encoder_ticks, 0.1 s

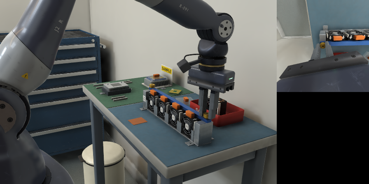R joints 21 39 77 0 63 163, 522 -174 91, 0 0 -100, 6 100 0, 18. Torso joints 478. Base. Camera -90 -528 382, 67 67 -32, 71 -71 0
2282,2495,2929,2047,2770,3905,18,478,0,0,2048

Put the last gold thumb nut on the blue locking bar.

2282,2495,2927,2047,2772,3860,28,478,0,0,2048
